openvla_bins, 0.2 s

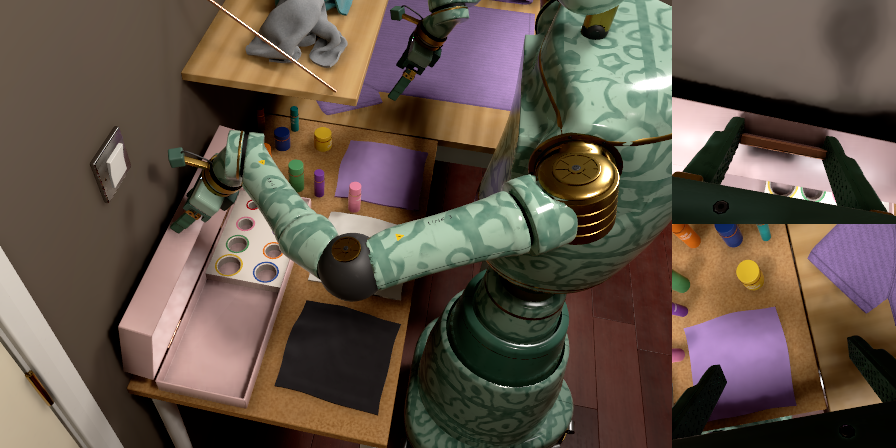R 143 -334 1478, -42 51 75, 22 -74 63, 110. L -274 -25 1176, -61 40 68, 22 -74 64, 70. Base. Camera 1113, 2 -65 -76

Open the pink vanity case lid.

128 128 128 128 128 128 255 124 128 129 128 130 128 153 128 128 128
